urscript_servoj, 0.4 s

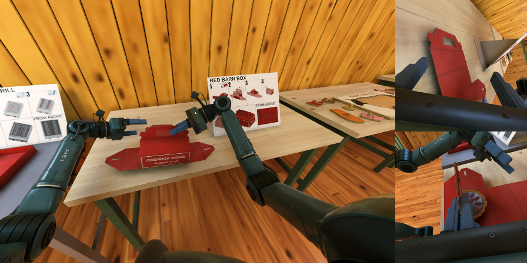R joints 45 9 -9 81 82 -95 125, 539 -48 963, 1 93 -38, 100 -1 -1, 2. L joints 53 13 -17 56 -100 67 -12, 683 97 911, 42 -83 -37, -46 -55 70, 110. Torso joints 319. Base. Camera 113 -24 1263, 78 -22 -59, -27 -96 0
servoj([0.7820, 0.1635, -0.1610, 1.4081, 1.4375, -1.6545, 2.1792]) # right
rq_move(251) # right
servoj([0.9206, 0.2352, -0.3040, 0.9758, -1.7401, 1.1609, -0.2105]) # left
rq_move(0) # left
set_torso([0.319])
set_base([0.000, 0.000, 0.0000])

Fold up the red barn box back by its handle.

servoj([0.7733, 0.1629, -0.1582, 1.4046, 1.4385, -1.6499, 2.1648]) # right
rq_move(255) # right
servoj([0.9172, 0.2266, -0.3039, 0.9514, -1.7391, 1.1456, -0.2250]) # left
set_base([0.000, 0.000, 0.0003])
